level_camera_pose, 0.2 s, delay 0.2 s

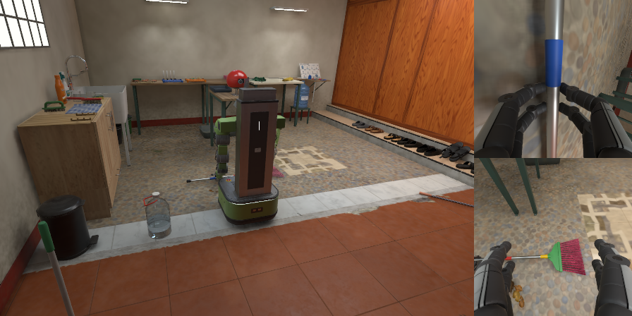R 353 881 2626, -20 72 66, 96 0 30, 126, tips 18 -74 147, 18 74 147, -18 74 147, -18 -74 147. L -180 1310 2548, -22 72 66, -21 -70 69, 14, tips 18 15 146, 18 -16 146, -18 -15 147, -18 15 146. Base. Camera 1347, 1 39 92, 100 -2 0
R588720906480572566596500530126t500500500i500500500m500500500r500500500 L455827887478572566479430569014t500500500i500500500m500500500r500500500 B500500500

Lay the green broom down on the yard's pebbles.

Rt500499500i500501501 L455828887478572566479430569017t500501500i500499500m500498500r500502500
